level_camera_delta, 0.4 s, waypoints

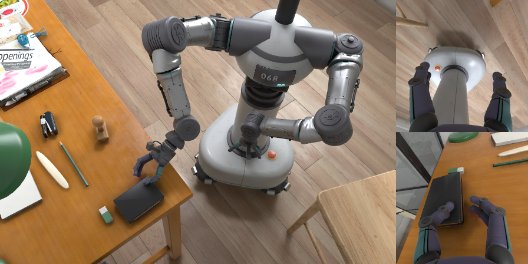R -116 832 364, -64 46 -61, -64 12 76, 22, tips 0 -17 96, 8 17 97, -8 16 97. L 189 1035 548, 0 100 0, -98 0 17, 83, tips 0 50 96, 8 -49 97, -8 -49 97. Camera 1577, 3 86 52, 100 -3 0

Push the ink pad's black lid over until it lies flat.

R497512502510500503501t500500500i500500500m500500500 L500500500
